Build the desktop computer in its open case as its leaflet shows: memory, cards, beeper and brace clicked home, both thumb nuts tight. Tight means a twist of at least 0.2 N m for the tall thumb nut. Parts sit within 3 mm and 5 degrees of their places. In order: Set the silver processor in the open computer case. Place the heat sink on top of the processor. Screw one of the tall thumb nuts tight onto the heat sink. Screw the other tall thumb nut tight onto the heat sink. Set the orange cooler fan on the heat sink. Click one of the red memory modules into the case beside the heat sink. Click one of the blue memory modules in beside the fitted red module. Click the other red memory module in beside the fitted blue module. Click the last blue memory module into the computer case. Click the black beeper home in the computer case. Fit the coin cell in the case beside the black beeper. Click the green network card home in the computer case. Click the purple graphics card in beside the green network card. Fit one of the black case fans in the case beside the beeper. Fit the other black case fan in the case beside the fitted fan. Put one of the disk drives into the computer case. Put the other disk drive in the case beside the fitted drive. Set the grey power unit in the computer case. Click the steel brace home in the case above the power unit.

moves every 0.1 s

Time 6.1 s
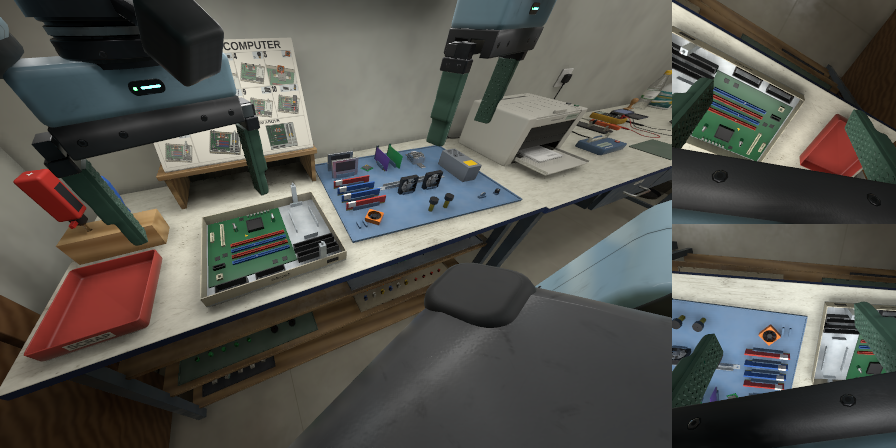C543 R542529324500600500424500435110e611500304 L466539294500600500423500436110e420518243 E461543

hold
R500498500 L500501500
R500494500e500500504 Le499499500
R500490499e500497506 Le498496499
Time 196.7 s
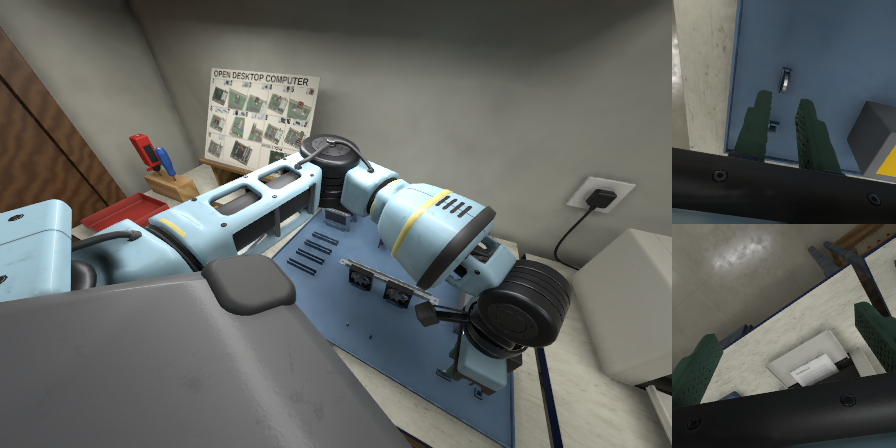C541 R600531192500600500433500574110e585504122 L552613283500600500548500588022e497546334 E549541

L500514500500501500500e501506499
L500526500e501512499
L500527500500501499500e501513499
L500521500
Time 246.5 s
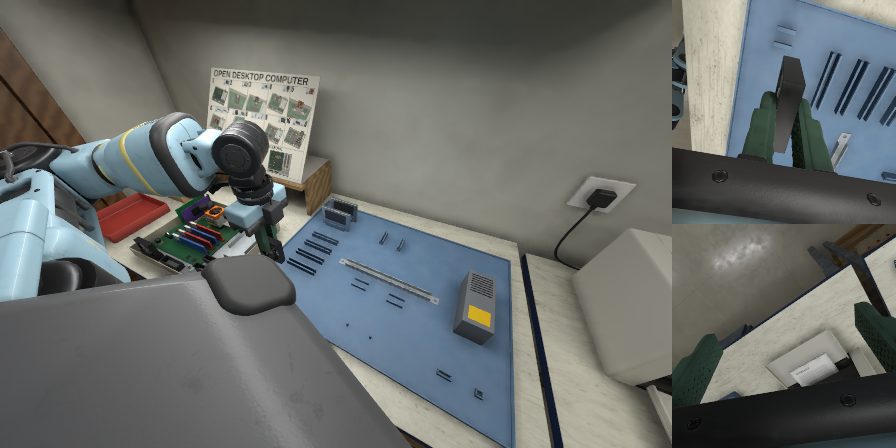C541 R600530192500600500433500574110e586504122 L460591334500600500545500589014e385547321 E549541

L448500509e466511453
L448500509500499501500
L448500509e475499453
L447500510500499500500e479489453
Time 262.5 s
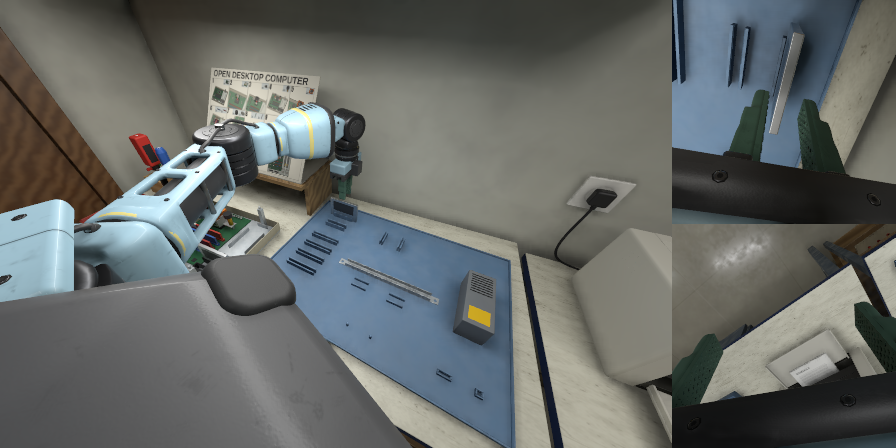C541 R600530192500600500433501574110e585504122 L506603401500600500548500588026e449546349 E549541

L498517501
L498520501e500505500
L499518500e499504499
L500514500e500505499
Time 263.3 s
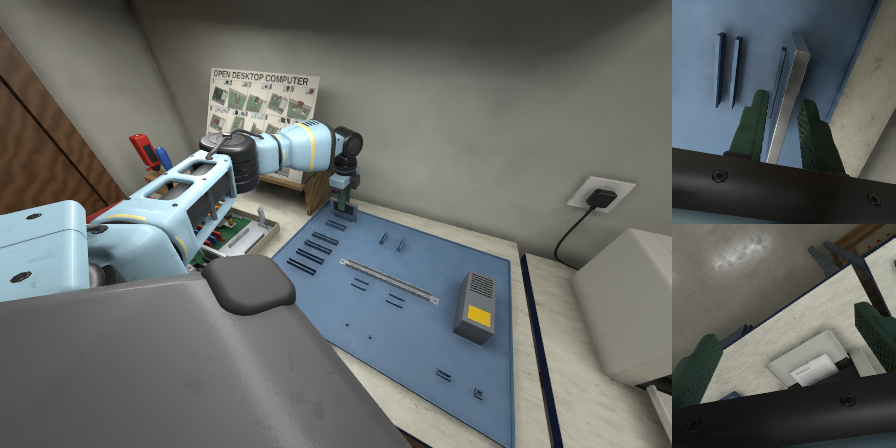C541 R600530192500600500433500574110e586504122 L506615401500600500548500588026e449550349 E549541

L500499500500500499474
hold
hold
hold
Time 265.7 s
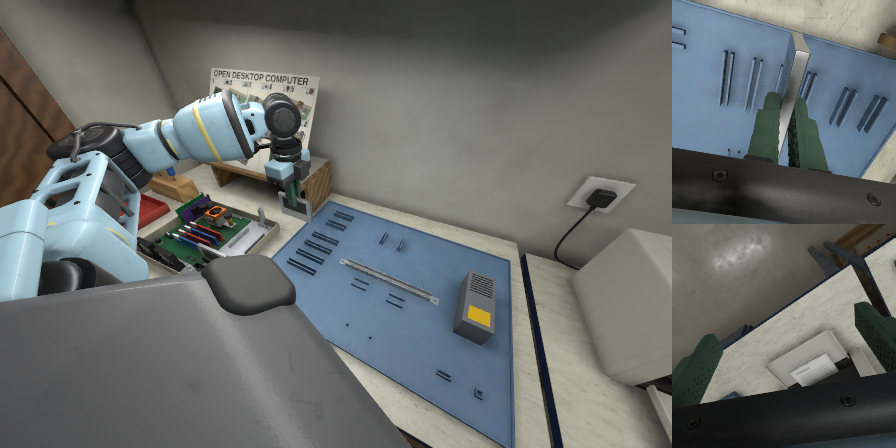C541 R600530192500600500433500574110e586504122 L470589368501600501546499589009e401544334 E549541

L453500473499498501500
L453500473e461508465
L452500473499499500500e463511461
L453500474499499500500e466512458
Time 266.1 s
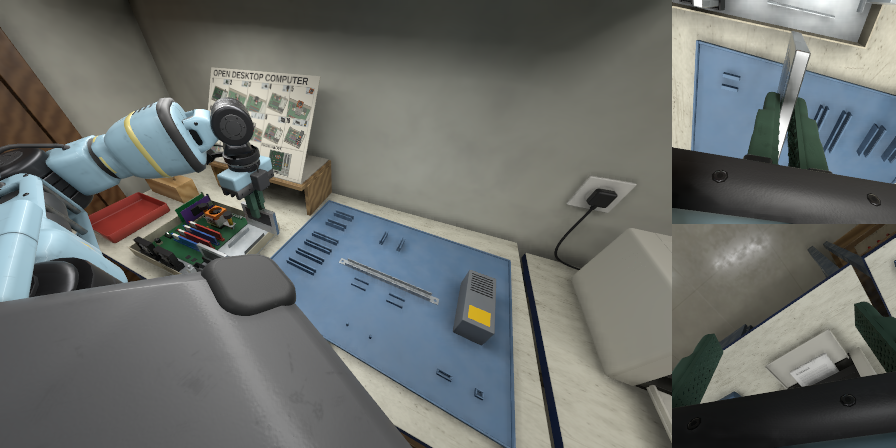C541 R600530192500600500433500574110e586504122 L449588356500600501544499590009e383547318 E549541

L453501474e469506453
L454501475499499500500e471494450
L453502476e474488446
L455507477500499501500e479493446
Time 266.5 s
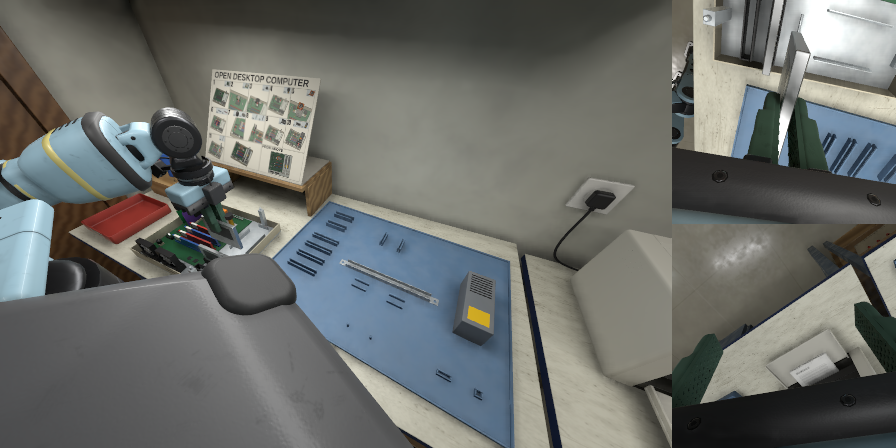C541 R601531192500600500433500574110e586505122 L429590345501600500542500591009e371547296 E549541

L463521481e485502453
L474534487500499500500e491505465
L485536494e496504481
L495529498e500504495
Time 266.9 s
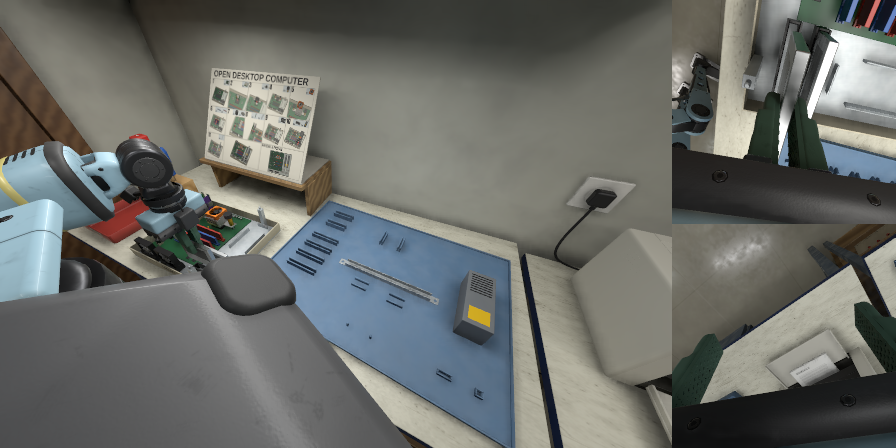C541 R600530192500600500433500574110e586504122 L416602339500600500541500591009e366548280 E549541

L500516500
L500505500
hold
hold
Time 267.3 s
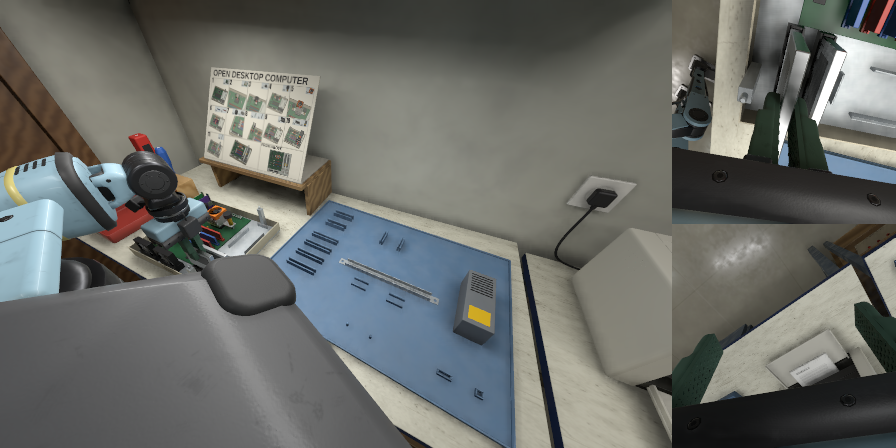C541 R600530192500600500433501574110e585504122 L416606338500600500541500591009e366548280 E549541

L501506500
L501511500500500499500
L500511500
L500510500
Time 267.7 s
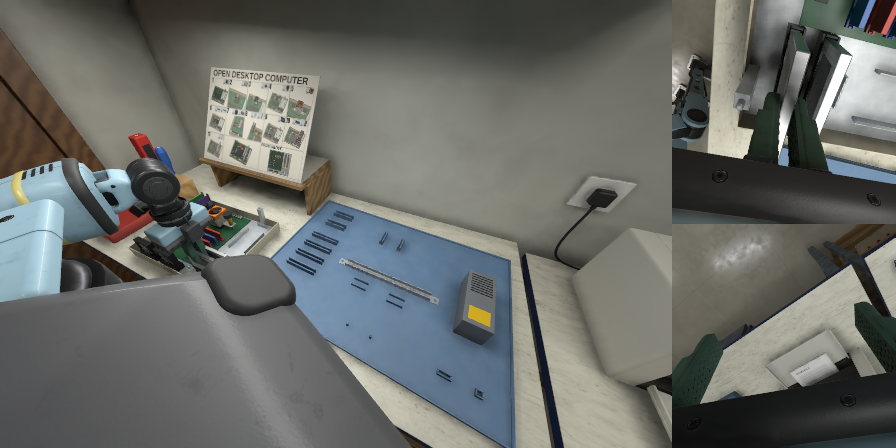C541 R600530192500600500433501574110e585504122 L416610338501600500541500591009e366548280 E549541

L500511500
L500512500e501504502
L500509500
L500504500
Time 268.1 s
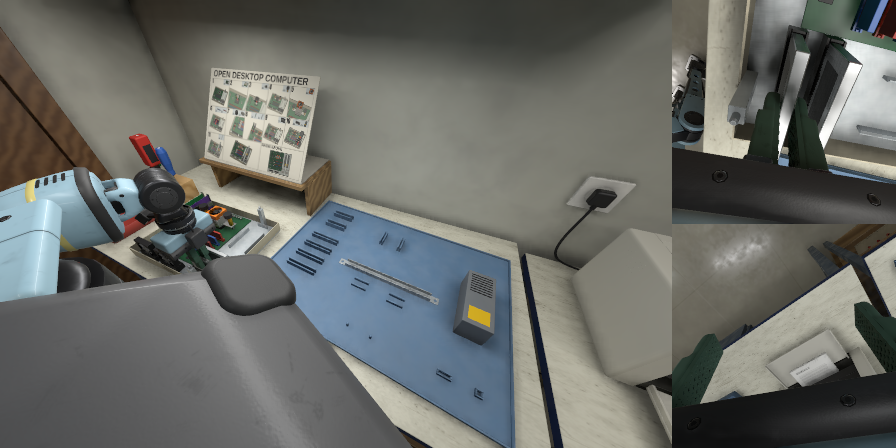C541 R600530192500600500433500574110e586504122 L416614338501600500541500591009e366550280 E549541

hold
L500503500
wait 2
L500503500499500500514
L500503500499500500506
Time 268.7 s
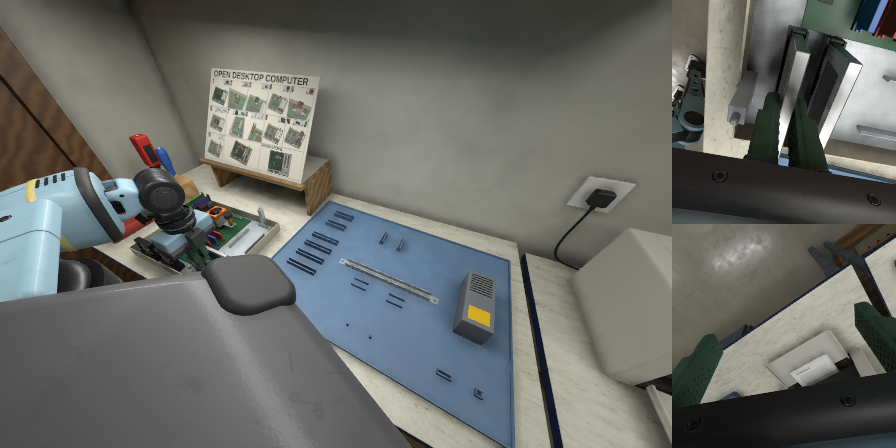C541 R600530192500600500433500574110e586504122 L416614339501600500541500591009e366550281 E549541

L500503500500500500500
hold
L500490499
L500474500e499496497
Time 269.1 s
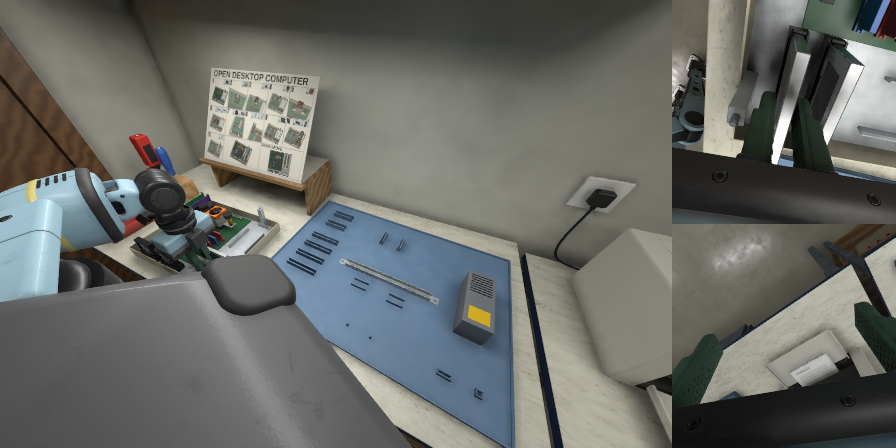C541 R600530192500600500433501574110e586504122 L416615338501600499541500591015e366549280 E549541

L509467499500498500500e501499504
L525471497500494500500
L539481496500490500500
L547491496499488500500
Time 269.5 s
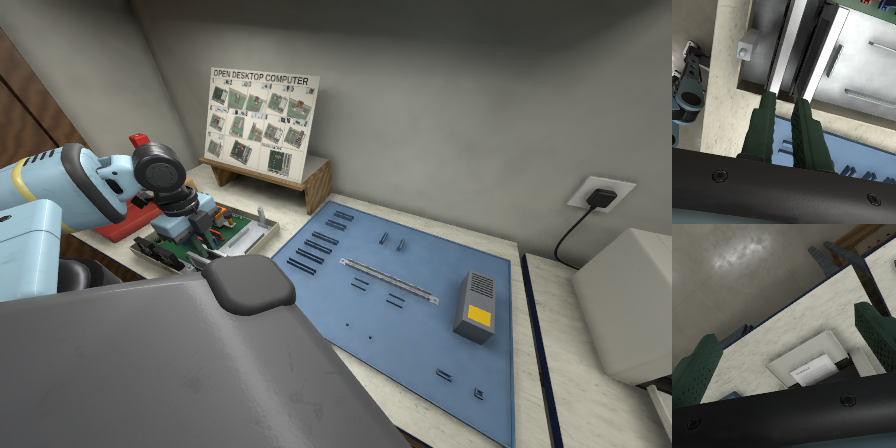C541 R600530192501600500433501574110e585504122 L426601337501600500533500594015e368548287 E549541

L551497495499487500540e517499547
L551500495500486500540e522501549
L552500495500486500540
L552499494500486499540
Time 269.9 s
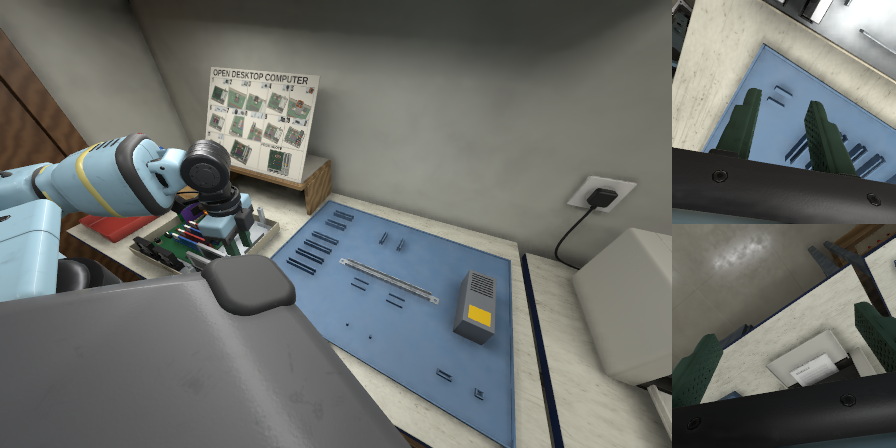C541 R600530192501600500433501574110e585504122 L449600335500600500513500599045e377547308 E549541

L552500494500486499527
L552500494500486500500
L551500494500487500500
L551500493500487499500
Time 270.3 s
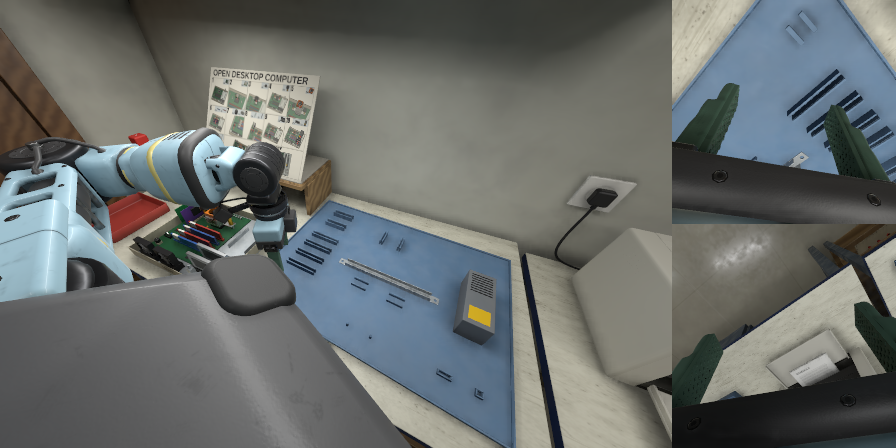C541 R600530192501600500433501574110e585504122 L469600333500600500495500600072e394545330 E549541

L551499492500486499500
L551499492499486500500e554496531
L551500493499486500500e554492526
L552500493500486499500e557494520
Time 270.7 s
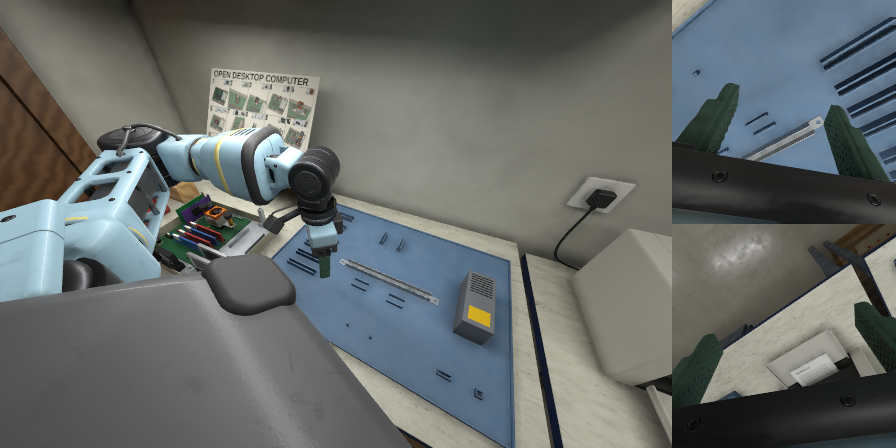C541 R600530192501600500433501574110e585504122 L494600330500600499472501596072e418544344 E549541

L551500492501487500500
L551499491500487500500
L551500492500487499500
L552499492500486499500
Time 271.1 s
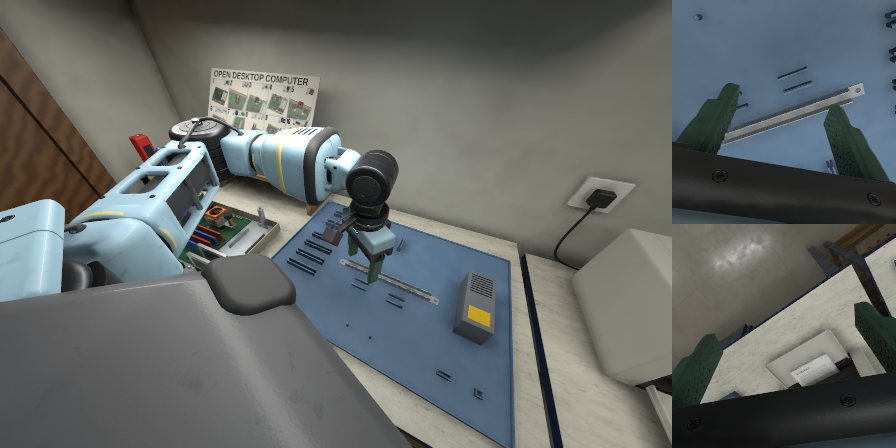C541 R600531192500600500433501574110e586504122 L517600327500600500453500588072e443544349 E549541

L551500491500486500500e552496499
L550500490500487500500
L551499490500487499500
L551499490500487499500
